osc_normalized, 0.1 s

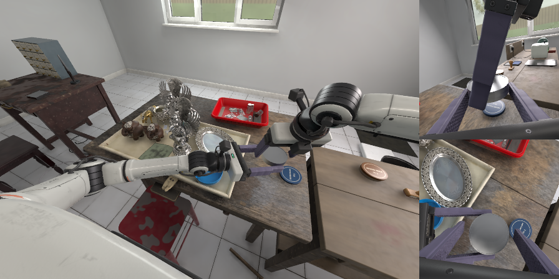R 527 -49 171, 35 14 -93, 37 -93 0, 106. L 524 -47 147, 54 -83 -14, -84 -54 0, 81. Camera 146 31 545, 67 28 -69, 38 -92 0

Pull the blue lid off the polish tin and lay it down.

[0.000, 0.001, 0.004, 0.000, 0.000, 0.000, -0.03, 0.000, 0.000, 0.000, 0.000, 0.000, 0.000, -0.11]
